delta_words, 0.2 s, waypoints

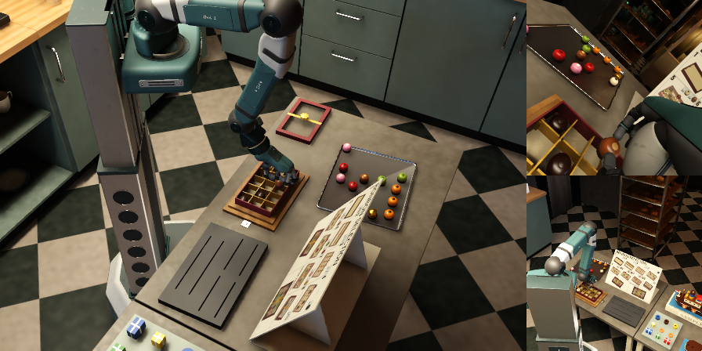R 69 1163 1111, 1 100 0, 90 -1 -44, 12, tips 17 27 107, 18 64 108, 6 44 67. Base. Camera 1231, 1 71 70, 100 -2 0

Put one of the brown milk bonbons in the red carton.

R right 1 down 22 tipaway 0 close 2t500501499i500497499m500500500 B500500500
